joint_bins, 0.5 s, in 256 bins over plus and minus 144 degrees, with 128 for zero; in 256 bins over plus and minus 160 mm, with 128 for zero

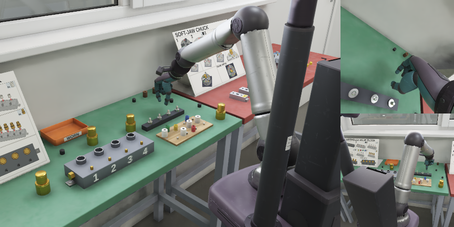R joints 3 31 3 90 12 23 -20, 652 25 48, 0 0 -100, 99 16 0, 14, tips 15 26 124, 15 67 125, 6 44 75, -10 40 67, -22 39 60. Torso joints 477. Base. Camera -491 683 644, 77 -47 -44, -51 -86 2

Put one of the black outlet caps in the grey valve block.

134 133 130 118 129 134 123 37 128 128 128 128 128 128 128 128 128 128 128 128 128 128 128 128 128 128 128
